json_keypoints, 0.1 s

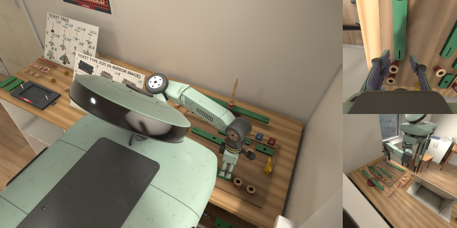R 460 -178 76, 0 0 -100, 99 10 0, 50. Base. Camera -133 -242 986, 60 33 -73, 48 -88 0
{"arm": {"points": [459.9, -178.2, 196.5, 425.6, -181.6, 76.4, 495.0, -174.5, 76.6]}, "base": [0.0, 0.0, 0.000]}

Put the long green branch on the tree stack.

{"arm": {"points": [459.7, -178.9, 171.8, 424.8, -182.5, 51.8, 494.3, -175.5, 51.7]}, "base": [-0.1, 0.1, 0.000]}
